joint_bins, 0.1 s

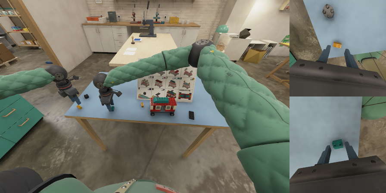R joints 97 -1 -105 102 -87 74 5, 548 289 32, 0 0 -100, -99 -13 0, 45. L joints 117 90 -122 126 86 -86 16, 538 520 69, 0 0 -100, -37 -93 0, 45. Torso joints 556. Base. Head 6 43. Camera 142 16 540, 72 7 -69, 11 -99 0

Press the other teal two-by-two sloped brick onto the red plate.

127 128 127 128 127 127 128 105 128 128 128 128 128 128 128 105 128 128 128 128 128 128
